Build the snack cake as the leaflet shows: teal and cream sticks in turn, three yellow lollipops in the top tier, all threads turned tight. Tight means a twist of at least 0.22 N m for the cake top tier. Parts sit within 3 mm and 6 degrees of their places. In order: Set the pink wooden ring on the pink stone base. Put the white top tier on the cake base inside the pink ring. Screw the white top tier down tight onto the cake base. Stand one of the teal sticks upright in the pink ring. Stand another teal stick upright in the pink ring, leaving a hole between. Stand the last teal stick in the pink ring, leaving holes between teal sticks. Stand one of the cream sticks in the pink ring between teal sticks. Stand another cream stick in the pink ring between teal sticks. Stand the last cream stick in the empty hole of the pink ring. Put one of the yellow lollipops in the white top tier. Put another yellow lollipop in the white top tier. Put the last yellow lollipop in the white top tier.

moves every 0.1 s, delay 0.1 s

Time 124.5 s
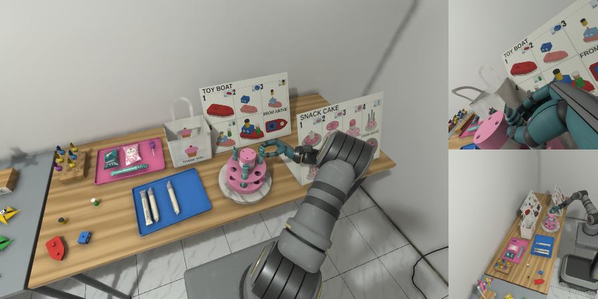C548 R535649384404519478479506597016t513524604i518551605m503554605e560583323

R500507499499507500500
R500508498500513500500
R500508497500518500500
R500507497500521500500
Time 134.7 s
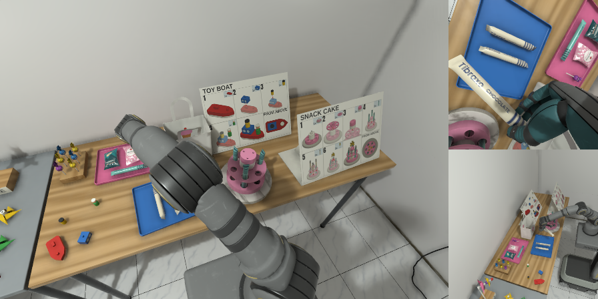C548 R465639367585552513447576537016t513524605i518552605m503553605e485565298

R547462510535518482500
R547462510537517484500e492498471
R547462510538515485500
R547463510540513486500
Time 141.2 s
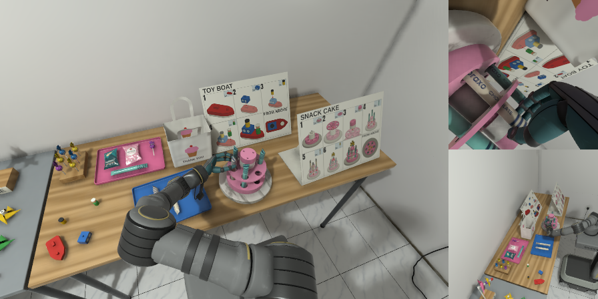C548 R507655375600502507493501600019t511522605i518554606m503554605e464597289

Rt501495500i500506500m500506500
Rt501497500
Rm500503500
hold
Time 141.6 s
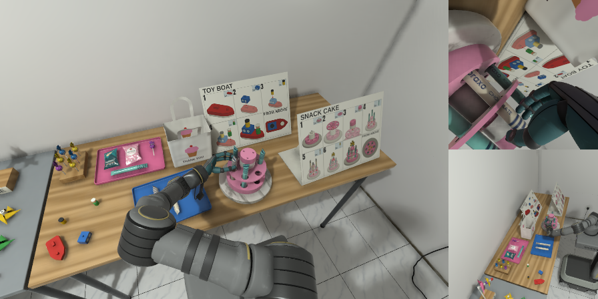C548 R507655375600502507493501600028t512519605i518559606m503559605e464597289

hold
hold
R497493500
R490482500
R485475497502502506500t501503500i500497500m500497500
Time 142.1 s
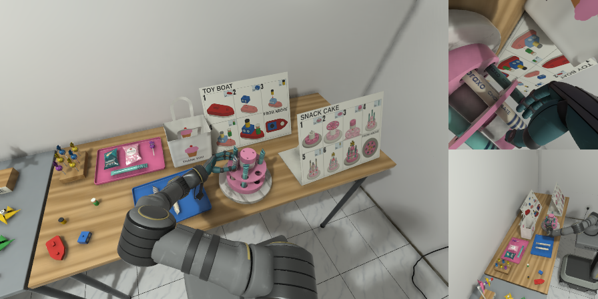C548 R507654375600502507493501600029t512518605i518560606m503560606e464597289

R483474492506506516500
R486479488510510525500
R489486486512512530500
R492493485513514533500
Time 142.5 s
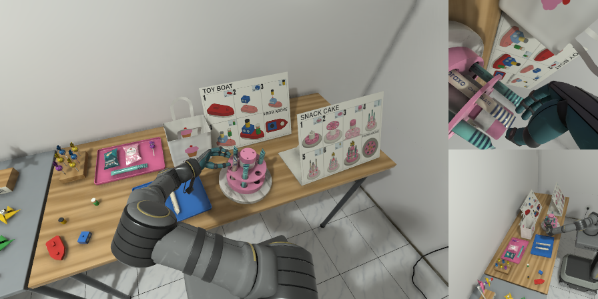C548 R502647372598519501500494600024t513521605i518558606m503557605e466588286

R494496484512516533500
R495499484512518533500
R496501484512519533500
R496504484512521532500
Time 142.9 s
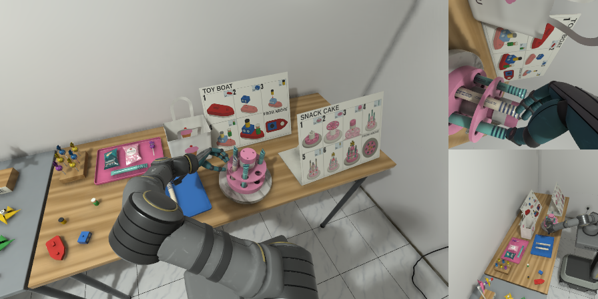C548 R499647367584553490522484596023t513521605i518557606m503557605e471578285

R497508484512523531500
R497511485511525529500
R497513486511527527500
R497515486511528525500
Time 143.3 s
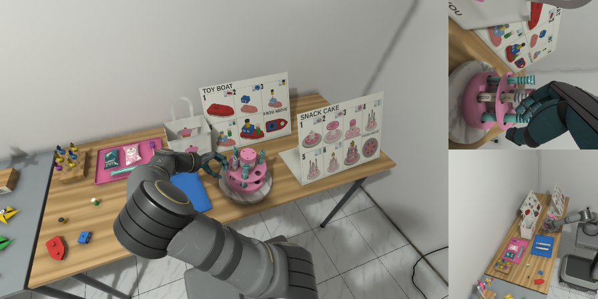C548 R497651361557580481551484585023t513521605i518557606m503557605e475571285

R497516486511529524500
R498517485511530523500
R498518485511532521500
R498515487509527517500
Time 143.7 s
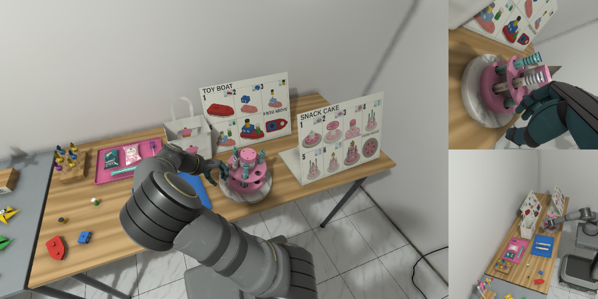C548 R495656356527594478578492562023t513521605i518557606m503557605e478568286

R499510492505518511500
hold
hold
hold
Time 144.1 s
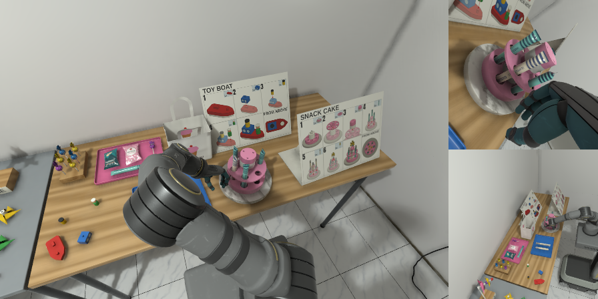C548 R493660354511597480589499545023t513521605i518557606m503557605e479566287

hold
B501503500
B503511500
B507524500
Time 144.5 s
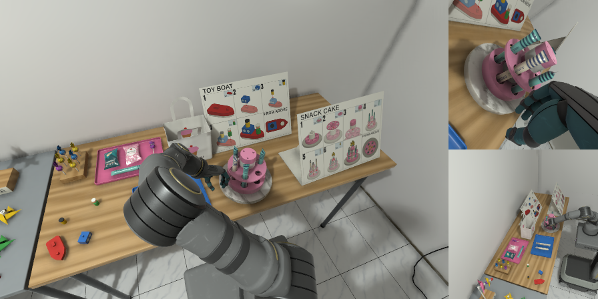C548 R493660354511597480589499545023t513521605i518557606m503557605e479566288

B511537501
B514547501
B516554501
B518560501
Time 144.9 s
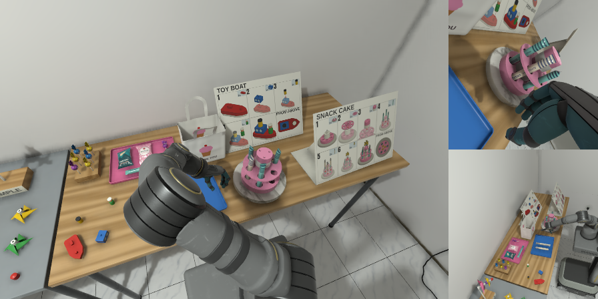C548 R493660354511597480589499545023t513521605i518557606m503557605e482566288

B519562501
B518562501
B517558501
B515551501
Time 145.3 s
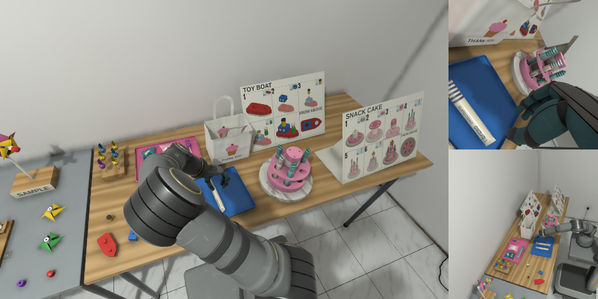C548 R494660354511597480589499545023t513521605i518557606m503557605e483566288

B512542500
B509531500
B506518500
hold
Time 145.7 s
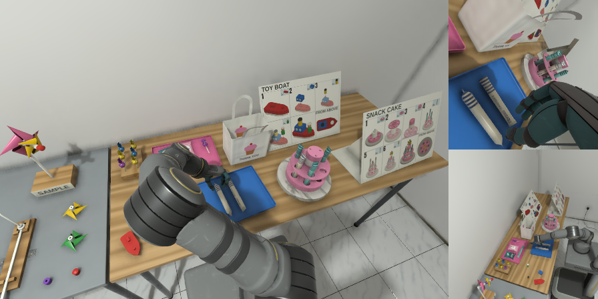C548 R494660354511597480589499545023t513521605i518557606m503557605e481566288

hold
hold
hold
hold
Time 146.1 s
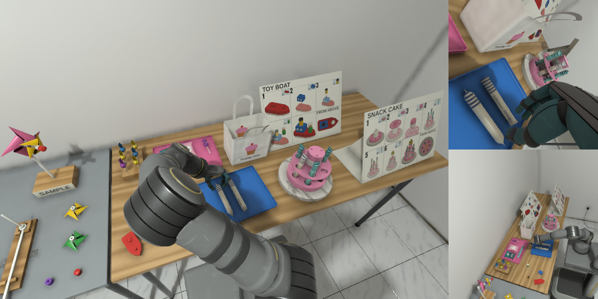C548 R493660354511597480589499545023t513521605i518557606m503557605e479566288

hold
R497511514501501500500
R492522528502502500500
R489530539503503502500
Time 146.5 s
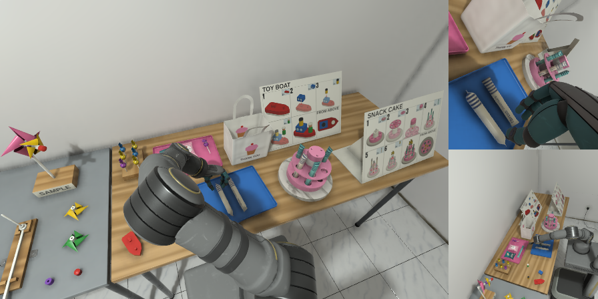C548 R493661356511598481590499544023t513521605i518557606m503557605e479567288

R489534540503504503500
R492536529503503504500
R496538516502502503500
R499529506
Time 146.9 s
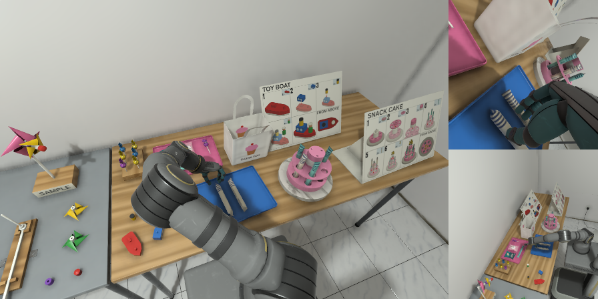C548 R489672367508598483591499541023t513521605i518557606m503557605e475578298

hold
hold
hold
hold
